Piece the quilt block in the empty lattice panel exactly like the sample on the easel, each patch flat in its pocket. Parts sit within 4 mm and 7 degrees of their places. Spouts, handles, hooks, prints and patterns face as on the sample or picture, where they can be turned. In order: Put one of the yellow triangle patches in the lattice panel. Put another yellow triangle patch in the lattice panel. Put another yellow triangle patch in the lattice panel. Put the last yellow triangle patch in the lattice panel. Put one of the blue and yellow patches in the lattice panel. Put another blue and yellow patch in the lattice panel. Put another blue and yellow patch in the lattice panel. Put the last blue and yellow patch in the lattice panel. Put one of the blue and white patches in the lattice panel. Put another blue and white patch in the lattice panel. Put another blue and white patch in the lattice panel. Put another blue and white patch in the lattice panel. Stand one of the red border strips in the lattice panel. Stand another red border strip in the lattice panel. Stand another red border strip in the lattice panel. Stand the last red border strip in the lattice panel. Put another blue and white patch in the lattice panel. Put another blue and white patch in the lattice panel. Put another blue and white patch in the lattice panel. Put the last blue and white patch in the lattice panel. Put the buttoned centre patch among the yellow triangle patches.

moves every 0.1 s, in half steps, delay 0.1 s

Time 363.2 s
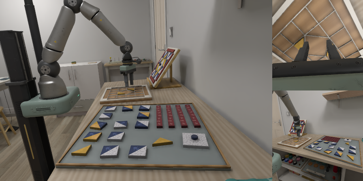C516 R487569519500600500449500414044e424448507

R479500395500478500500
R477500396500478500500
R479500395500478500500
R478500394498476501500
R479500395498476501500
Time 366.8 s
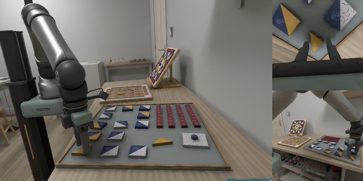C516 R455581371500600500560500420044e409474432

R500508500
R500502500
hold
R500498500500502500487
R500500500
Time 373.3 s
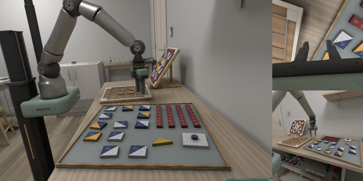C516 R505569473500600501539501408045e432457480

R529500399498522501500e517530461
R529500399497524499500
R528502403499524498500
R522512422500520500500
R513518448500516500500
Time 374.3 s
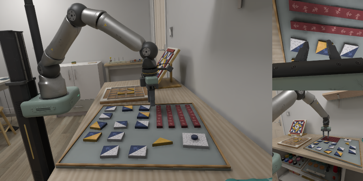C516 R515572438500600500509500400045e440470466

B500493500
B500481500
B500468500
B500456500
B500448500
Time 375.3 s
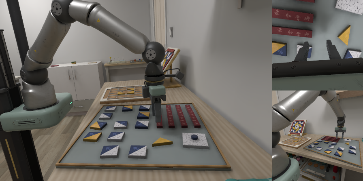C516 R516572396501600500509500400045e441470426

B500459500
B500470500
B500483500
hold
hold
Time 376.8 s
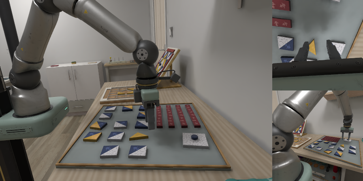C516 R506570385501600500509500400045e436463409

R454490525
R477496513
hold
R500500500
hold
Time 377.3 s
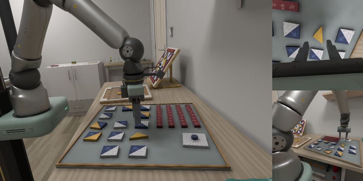C516 R498568390500600500509500400045e429455413

R500506500
R500536500500498500500
R500564500
R502564499
R502550499
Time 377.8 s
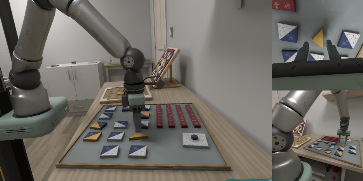C516 R498577390500600500510501401045e432458412

R500532500
R500518500
hold
hold
R500500500500500500487
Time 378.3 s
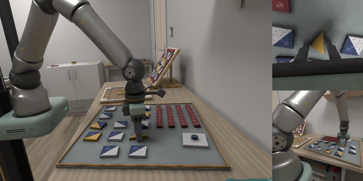C516 R498583390500600500510500401045e436462410

hold
hold
hold
R500496500
R499480503500498500500
R498462510
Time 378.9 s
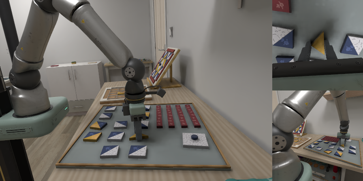C516 R498582390500600500510500401033e436462410

R494454531500494500500
R491454557500488500500
R485460582500486500500
R480468597500486500500
R480482606500486500500
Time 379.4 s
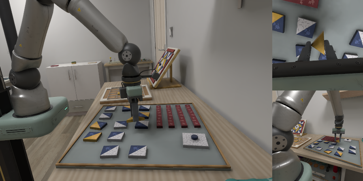C516 R495571404500600500519500402033e429454417

R480494610500486500500
R480500610501486502500
R479502608501486502500
R479500608500486500500
R479500608500488500500
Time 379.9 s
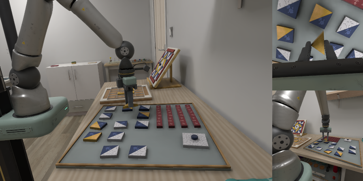C516 R490569435500600500533500406033e425448430

R482500609500488500500
R481500608500486500500
R479500608501486502500
R479500608501486502500
R479500608500486500500
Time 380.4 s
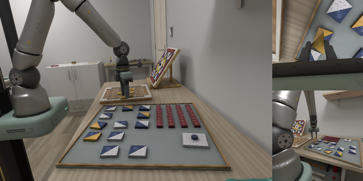C516 R484569465500600500544500410033e424447442

R479500608502486499500
R482500609502486499500
R482500609500486500500e515512537
R479500608500486500500
R481500608500488500500
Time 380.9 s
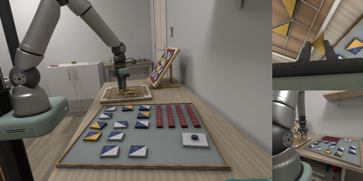C516 R478569495500600499556499417033e426449453

R479500608502486499500
R479502608503486501500
R481504608501486502500
R482508605500486500500
R483520589500486500500
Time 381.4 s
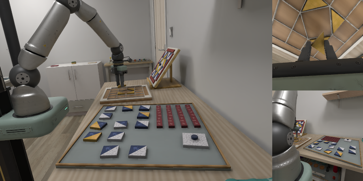C516 R473570525499600500567500425033e430455467

R488532565500488500500
R493534538502492499500
R497526517502494499500
R500514504
hold
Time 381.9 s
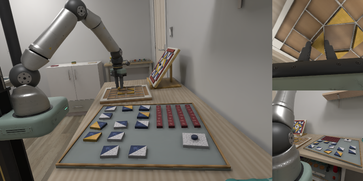C516 R470577538500600500573500432033e434462477

hold
hold
R500504500
R500508500
R500512500
R500514500
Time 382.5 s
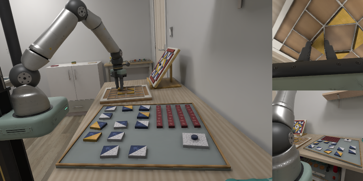C516 R470578538500600500573500432033e435463477

R500514500
R502508499500500500504
R502504499
R500498500
R500480500
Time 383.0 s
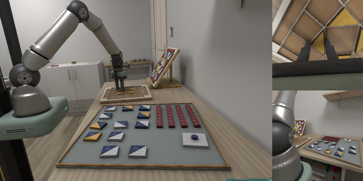C516 R470581538500600500573500432037e436464478

R501464493500504500525
R506454471500514500500
R509454448500522500500
R515466423500524500500
R518482408500524500500
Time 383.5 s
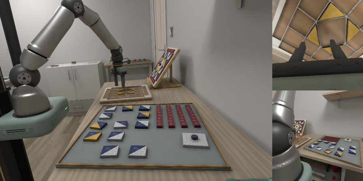C516 R472572532500600500566500425062e432458472

R521494400500526500500
R518498400500526500500
R520500399498524501500
R520500399498524501500
R519502401500526500500
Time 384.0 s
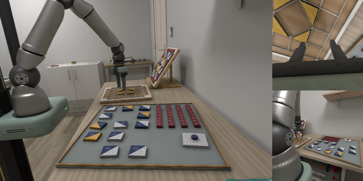C516 R477569505500600500546500411062e427450459

R518500400500526500500
R519500401500524500500
R521500400500524500500
R521504400498524501500
R520508403498526501500
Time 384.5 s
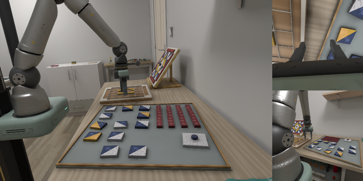C516 R482570477500600501524501403062e424447449

R514522421500526500500e515506469
R510534440500524500500
R506534464500516500500
R504528485500510500500
R502514495497506499500
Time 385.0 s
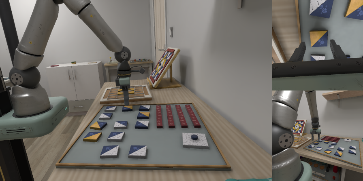C516 R486576458500600501502501400062e428449442

hold
R499500503500500500500
hold
R500502500
R500516500
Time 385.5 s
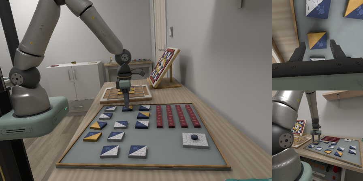C516 R486578457500600500499500400062e429450443

R500530500
R500526500
R500516500
hold
R500502500
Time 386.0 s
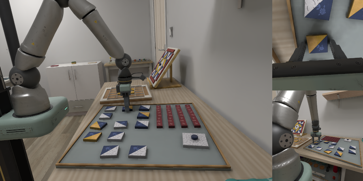C516 R486583457500600500499500400062e433453443

R500500500500500500487
hold
hold
hold
R500496500
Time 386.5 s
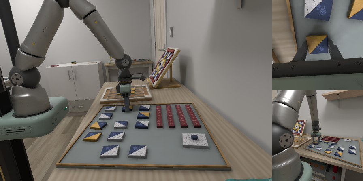C516 R486583457500600500499500400051e433453443

R498480501
R496462506
R490454526
R482454548
R472460570500498500500
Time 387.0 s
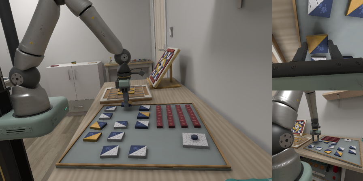C516 R485576460500600500499500400051e428449444

R467468581
R464482589
R463496592500498500500
R463500592
R464500589
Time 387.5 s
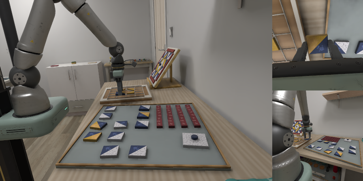C516 R476569482500600500501500400051e420446452

R465500591
R463502592500498500500
R463502592
R465506586
R470520573503498501500
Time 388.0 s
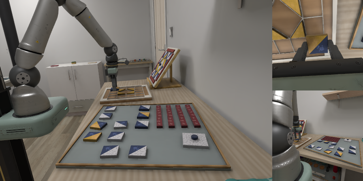C516 R466570508500600499502499400051e419447463

R478534554
R488534532500498500500
R496528515
R498516505
hold
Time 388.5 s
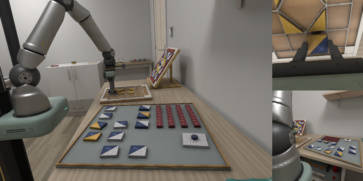C516 R460577520500600500503500400051e423452472

hold
hold
R502502499
R502506499
R500512500
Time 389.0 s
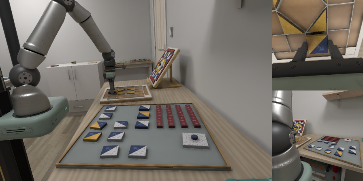C516 R460578521500600500503500400051e423452472

R500516500
R500514500
R500508500500500500504
hold
R500498500
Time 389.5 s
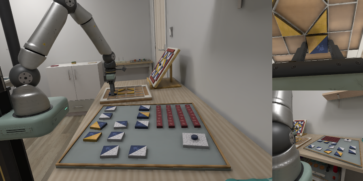C516 R460581520500600500503500400055e425454474

R499482498
R498462492500502500507
R499452470500506500500
R500454447500510500500
R497468422501510502500
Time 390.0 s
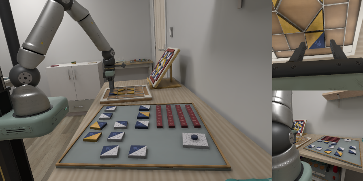C516 R460574518500600500501500400062e420450470

R496484405500510500500
R497494398500510500500
R497498398500510500500
R499500397498510501500
R497500398498510501500
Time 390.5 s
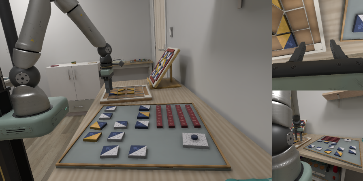C516 R460569492500600501491501400062e412443456

R497500398500512500500
R497500398500512500500
R498500400498510501500
R497500398498510501500
R497500398500510500500
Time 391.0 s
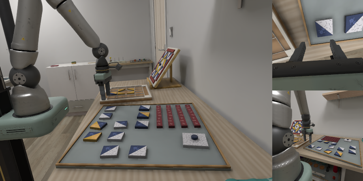C516 R459569464500600500481500402062e406440447

R497500398500510500500
R497500398498510501500
R497502398498510501500
R497504398500510500500
R499508402500510500500
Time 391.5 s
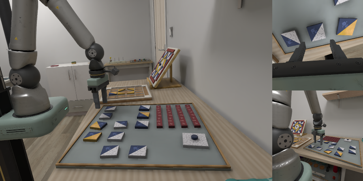C516 R459569435500600501472500404062e404439439

R498522419497510499500
R499534439497510499500
R499534463498508501500
R501526484500506500500
R501516497
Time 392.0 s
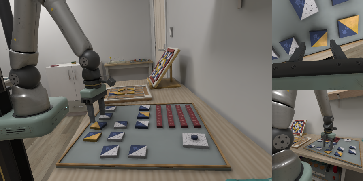C516 R458576415500600500463500407062e411442432

hold
hold
hold
hold
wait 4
R501514502
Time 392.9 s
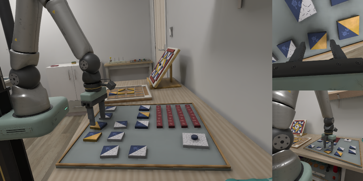C516 R458578415500600500462500408062e413442432

R499528503e523512487
R500528500e522512486
R499516498
hold
R500502500
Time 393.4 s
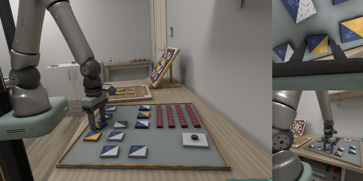C516 R458583415500600500462500408062e417445429

R500500500500500500487
hold
hold
hold
R500498500
